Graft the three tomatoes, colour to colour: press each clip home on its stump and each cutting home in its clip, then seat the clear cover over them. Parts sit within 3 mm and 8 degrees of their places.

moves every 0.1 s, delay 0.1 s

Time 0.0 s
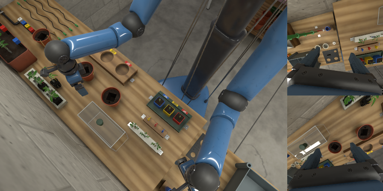C568 R433678339500600499456500590094e491643389 L542693247498600500459500591094e585657312

hold
B497501505
B490504517
B480507533
B470510548
L507498501 B463511559
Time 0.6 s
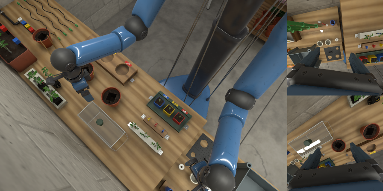C568 R450679325501600499446501584094e500643383 L568694247499600500449500586094e600657315

B459512565
B459513567
B461512564
B466510557
B473508546
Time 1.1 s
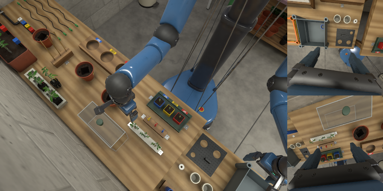C568 R491678306499600499428500570094e528643373 L624693256498600499431499572094e641657332

B482506531
B491503515
hold
hold
hold
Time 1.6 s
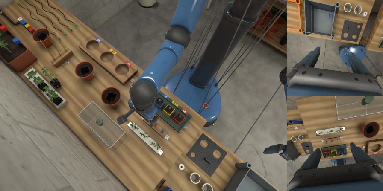C568 R500678303500600499424500565094e534643371 L636693260498600499427499568094e650657337

hold
hold
R503497502
hold
hold
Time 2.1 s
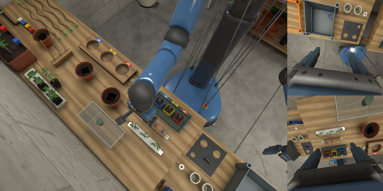C568 R501678303500600499424500565094e534643371 L636693261498600499427500568094e650657337

hold
R502513505497500503460
R507526511494500506460
R510536515491500508460
R511542516489501509460
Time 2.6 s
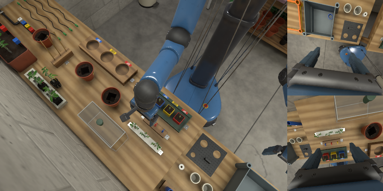C568 R502688306492599491424500566076e540651381 L636693260498600499427500568094e650657337

R510547515488501510460
R508548513489500510463
R508548513489500510500
R508548512488501510500
R507548512488501510500
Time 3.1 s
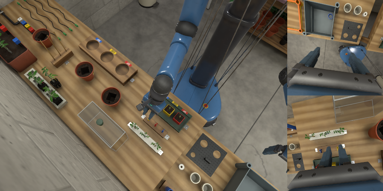C568 R508718314472591468426500567025e553663405 L636693260498600499427500568094e650657337

R507546511489500510500
R506541509490500509500
R504532506492500507500
R501518502496500504500
R500506500
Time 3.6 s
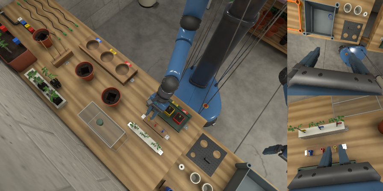C568 R510734318461582457425500567025e558665416 L636693260498600499427500568094e650657337

hold
hold
R496506496
R493513492
R494512492499500500500
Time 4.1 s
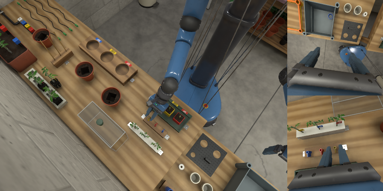C568 R509738316461582457426500567025e557665413 L636693261498600499427500568094e650657337

R495509494499500500482
R497506497
R499503499
hold
hold
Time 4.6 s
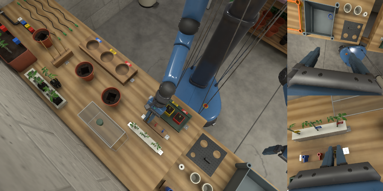C568 R507741314461581456426500567010e555664410 L636693260498600499427500568094e650657337

R500500500
hold
R500500500500500500496
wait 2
R501487501
R504475502
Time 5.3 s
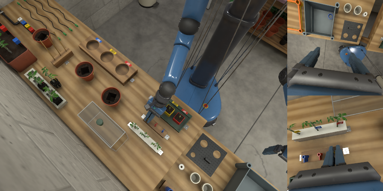C568 R507740314461581456426500567010e556664411 L636693260498600499427500568094e650657337

R516469507
R528469513
R537474518
R542480519
R542486519
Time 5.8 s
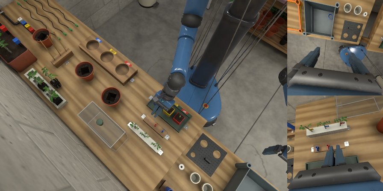C568 R521725320461581456426500567010e561666425 L636693260498600499427500568094e650657337

R538492517
R526501512
R514507506
R506508502
R502506500
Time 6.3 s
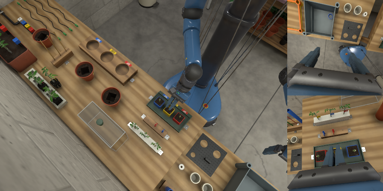C568 R535724327461581456426500567010e561666432 L636693260498600499427500568094e650657337

R501506500
R500506500
R500503500
hold
hold
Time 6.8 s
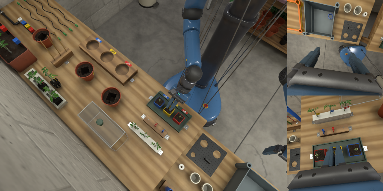C568 R536726327461581456426500567010e561666432 L636693260498600499427500568094e650657337

R500504500
R500507500
R500509500
R500510500
R499510500
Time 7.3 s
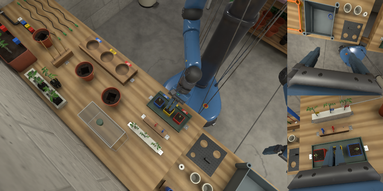C568 R536728327461581456426500567010e561666431 L636693261498600499427500568094e650656337

hold
hold
R499505500501500499515
R499501501
R499500500
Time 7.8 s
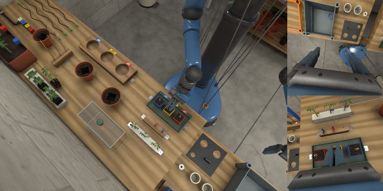C568 R536728327461581456426500567010e561666432 L636693261498600499427500568094e650657337

hold
R500500500
hold
hold
hold
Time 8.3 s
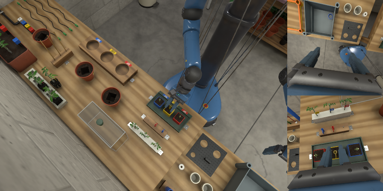C568 R536728327461581456426501567025e561666431 L636693260498600499427500568094e650657337

R500486500
R499472500
R498461499
R497456497
R494462493
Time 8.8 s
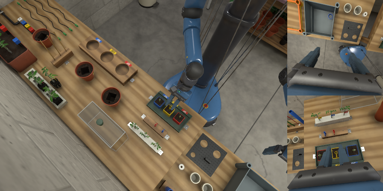C568 R535714327461581456425501567025e562666432 L636693260498600499427500568094e650657337

R490474489
R486494485
R484513482
R483529482500501501500
R483538482
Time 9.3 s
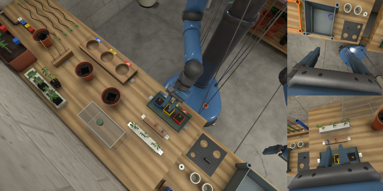C568 R528710319461581456426501567025e561666423 L636693260498600499427500568094e650657337

R484542483
R486543484
R489537487
R491528490
R495515495
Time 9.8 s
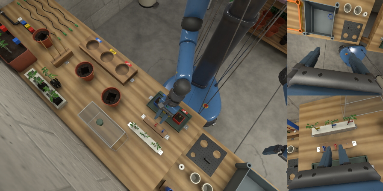C568 R520731310460581457426500567025e558665411 L636693260498600499427500568094e650657337

R499505499
hold
hold
R500499500
hold
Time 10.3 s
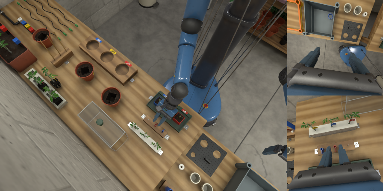C568 R520734310460581456426500567025e558664410 L636693260498600499427500568094e650657337

R498504497
R495511494
R494514492
R494512493
R496507496500500500482
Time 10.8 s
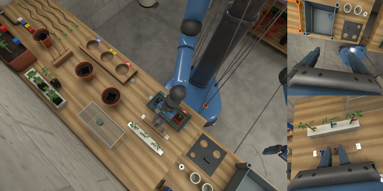C568 R518739307460581456426500567025e557663405 L636693260498600499427500568094e650657337

R498504498
R499502499
hold
hold
hold
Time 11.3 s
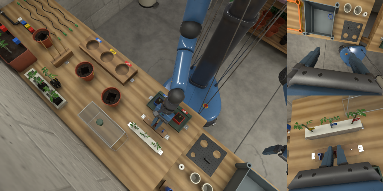C568 R516741306460581456426500567010e556663404 L636693260498600499427500568094e650657337

hold
R500500500500500500496
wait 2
R502487501
R505474502
R518469505
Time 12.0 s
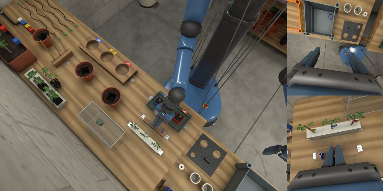C568 R517735306460581456426500567010e557664407 L636693260498600499427500568094e650657337

R532470510
R542474513
R546480513
R547486513
R543493512
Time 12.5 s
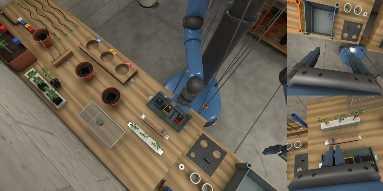C568 R540722313460581456426500567010e561665418 L636693260498600499427500568094e650657337

R530501509
R516507505
R507508502
R502506500
R500506500
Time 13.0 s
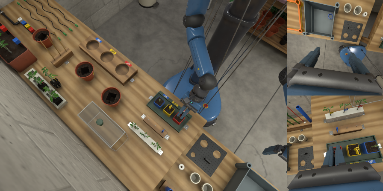C568 R549725315460581456426500567010e562666419 L636693260498600499427500568094e650657337

R500506500
hold
hold
hold
R500504500
R500508500
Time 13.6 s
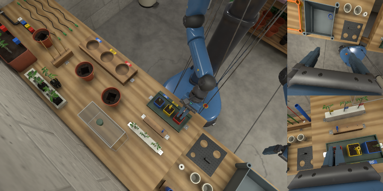C568 R549726315460581456426500567010e562666419 L636693260498600499427500568094e650657337

R500509500
R500510500
R500511500
hold
hold
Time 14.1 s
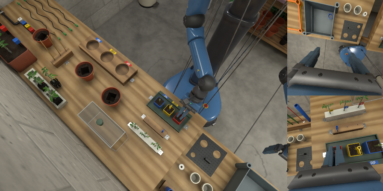C568 R549728315459580455426500567010e562665419 L636693261498600499427500568094e650656337

R499506500501500499515
R499501500
R500500500501500499500
hold
hold
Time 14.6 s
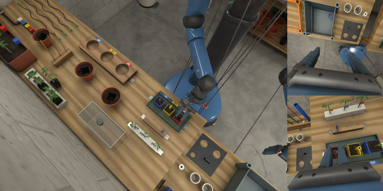C568 R549728315460581457426500567025e562666419 L636693260498600499427500568094e650657337

R500499501
hold
hold
hold
R500487500
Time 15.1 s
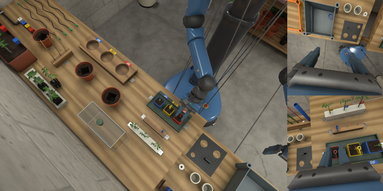C568 R549728315460581456426500567025e562666419 L636693260498600499427500568094e650657337

R499474501
R496467503
R492468503
R486481497
R481498490
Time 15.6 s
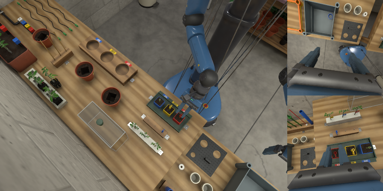C568 R546714316461581456426500567025e562666421 L636693261498600499427500568094e650657337

R478514483
R476527479499500501500
R476533478
R479535480
R483531483
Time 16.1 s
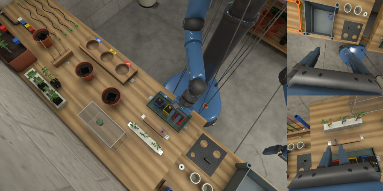C568 R533725306460580456426500567025e560664409 L636693260498600499427500568094e650657337

R487524487
R494513493
hold
hold
hold
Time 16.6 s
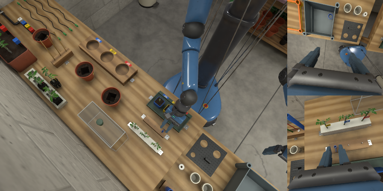C568 R529734301460580456426500567025e559663403 L636693260498600499427500568094e650657337

hold
hold
R496507495
R492514492
R492514492
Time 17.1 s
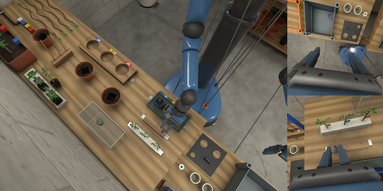C568 R527737299460580456426500567025e559662400 L636693260498600499427500568094e650657337

R495510494500499500482
R497506497
R499503499
hold
hold
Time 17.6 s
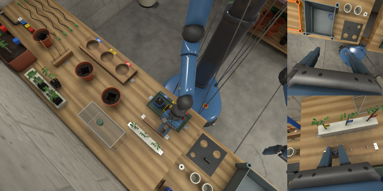C568 R526741297460580455426500567019e558661396 L636693260498600499427500568094e650657337

hold
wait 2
R500500500500500500496
hold
hold
R500488501
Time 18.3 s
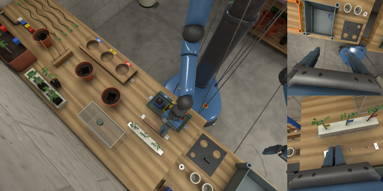C568 R526741297460580455426500567010e558661396 L636693260498600499427500568094e650657337

R499477505
R498473517
R498473530
R497476541
R496481547
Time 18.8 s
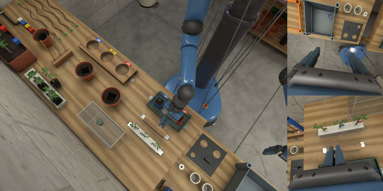C568 R525727309460580455426500567010e559665413 L636693260498600499427499568094e650657337

R496486548
R496489548
R497493547
R497497542
R498503529
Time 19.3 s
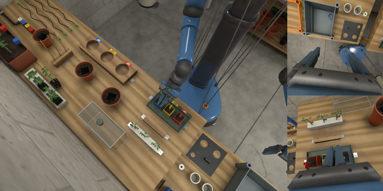C568 R523721335460580455425500567010e564665438 L636693260498600499427500568094e650657337

R499507515
R499507505
R499507501
R500506500
R500506500
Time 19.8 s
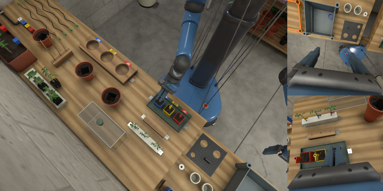C568 R523725339460580455426500567010e565664441 L636693260498600499427500568094e650657337

hold
hold
hold
hold
R500504500
R500508500
